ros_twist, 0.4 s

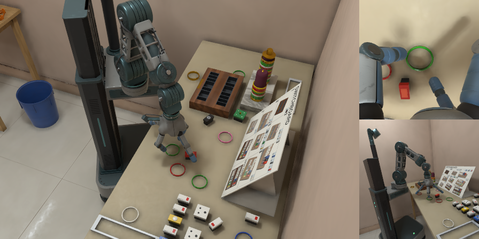R 156 -418 51, 0 0 -100, 82 57 0, 62, tips 0 -41 157, 124 0 138, 0 40 157, -124 0 138. Base. Camera 83 -1279 1134, 8 67 -74, 99 -12 0

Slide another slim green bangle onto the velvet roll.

twist: {linear: {x: 0.001, y: 0.003, z: -0.075}, angular: {x: 0.01, y: 0.00, z: 0.02}}
gripper: {position: 0.058}
thumb: {thumb_x: 0.000, thumb_y: 0.006, thumb_z: 0.000}
index: {index_x: 0.001, index_y: 0.000, index_z: -0.003}
middle: {middle_x: 0.000, middle_y: 0.000, middle_z: 0.001}
ring: {ring_x: -0.001, ring_y: 0.000, ring_z: -0.003}
cmd_vel: {linear: {x: 0.000, y: 0.000}, angular: {z: 0.000}}
